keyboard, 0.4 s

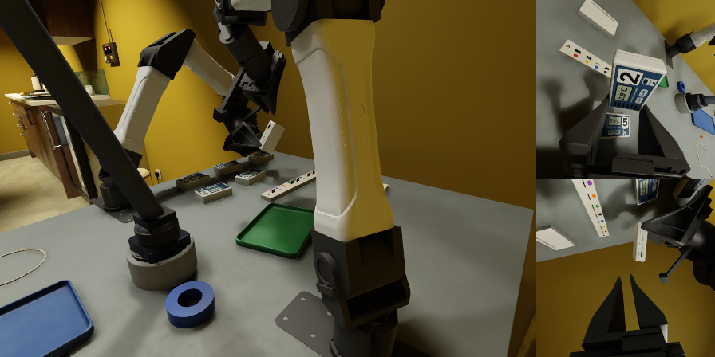R 0 89 669, 41 63 65, -81 -8 59, 15. L -18 197 749, 42 55 -72, -57 -46 -68, 50. Camera 1094, -1 36 93, 100 4 0

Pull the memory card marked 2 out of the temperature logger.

R> a24 f7 w34 i3 j1 L> a7 r5 s15 k14 q11 j8 x10
